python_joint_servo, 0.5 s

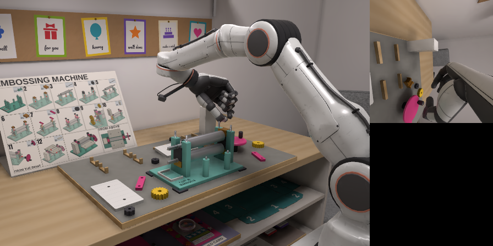R joints 2 40 67 -91 117 15, 619 -207 114, -66 -29 -69, 40 -91 -1, 16, tips 24 40 154, 25 93 157, 9 62 105, -14 57 94, -31 56 85. Torso joints 419. Base. Camera -160 634 415, 75 -61 -27, -63 -78 2
arm.servo_j([0.027, 0.692, 1.175, -1.593, 2.039, 0.265])
arm.gripper.move(0.016)
arm.move_thumb(0.024, 0.040, 0.154)
arm.move_index(0.025, 0.093, 0.157)
arm.move_middle(0.009, 0.062, 0.105)
arm.move_ring(-0.014, 0.057, 0.094)
arm.move_little(-0.031, 0.056, 0.085)
torso.move(0.419)
base.move(0.000, 0.000, 0.000)

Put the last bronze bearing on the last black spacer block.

arm.servo_j([0.035, 0.707, 1.261, -1.517, 1.844, 0.411])
arm.move_thumb(0.025, 0.040, 0.154)
arm.move_index(0.025, 0.093, 0.156)
arm.move_middle(0.008, 0.062, 0.105)
arm.move_little(-0.030, 0.056, 0.085)
